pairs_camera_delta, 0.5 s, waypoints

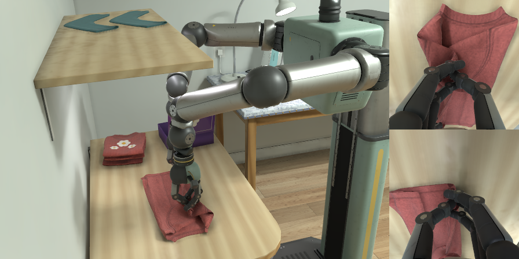R -50 138 1437, 4 91 42, 96 -15 23, 0, tips 0 -6 143, 23 -9 141, 0 10 149, -23 -6 142. L -22 228 1213, 6 91 41, -96 16 -22, 0, tips 0 1 142, 23 10 141, 0 -14 149, -23 10 141. Base. Camera 750, -5 -91 -41

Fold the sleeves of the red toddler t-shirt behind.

R: position x=-1 y=+1 z=+0 grip=+1 thumb thumb_x=+0 thumb_y=+17 thumb_z=-10 index index_x=+0 index_y=-1 index_z=+0 middle middle_x=+0 middle_y=-19 middle_z=-8 ring ring_x=+0 ring_y=-1 ring_z=+0 | L: position x=-4 y=+4 z=+1 rotation rx=+0.0 ry=-0.1 rz=+0.1 thumb thumb_x=+0 thumb_y=-13 thumb_z=-9 index index_x=+0 index_y=+0 index_z=+0 middle middle_x=+0 middle_y=+18 middle_z=-8 ring ring_x=+0 ring_y=+1 ring_z=-1 | base forward=+0 left=+0 turn_left=+0.0
